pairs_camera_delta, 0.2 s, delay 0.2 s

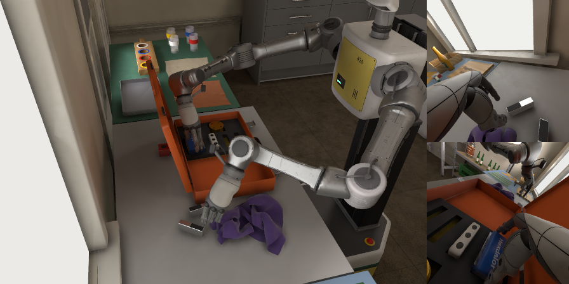R -70 -11 1435, 7 77 63, 24 60 -76, 104, tips 9 -10 133, 25 107 136, 7 113 135, -11 43 71. L -16 220 1090, -25 71 66, 35 -57 74, 20, tips 14 -25 134, 17 -77 135, 7 -47 81, -11 -43 72. Base. Camera 938, 0 -79 -62

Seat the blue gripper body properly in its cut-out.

R: position x=+0 y=+8 z=+6 rotation rx=+0.0 ry=-0.1 rz=+0.1 grip=-1 thumb thumb_x=+0 thumb_y=+0 thumb_z=+0 index index_x=+0 index_y=+6 index_z=-2 middle middle_x=+0 middle_y=+0 middle_z=+0 ring ring_x=+0 ring_y=+0 ring_z=-1 | L: position x=+0 y=+0 z=+0 grip=-1 thumb thumb_x=+0 thumb_y=+0 thumb_z=+0 index index_x=+0 index_y=+1 index_z=+0 middle middle_x=+0 middle_y=+0 middle_z=+0 ring ring_x=+0 ring_y=+1 ring_z=-1 | base forward=+0 left=+0 turn_left=+0.0
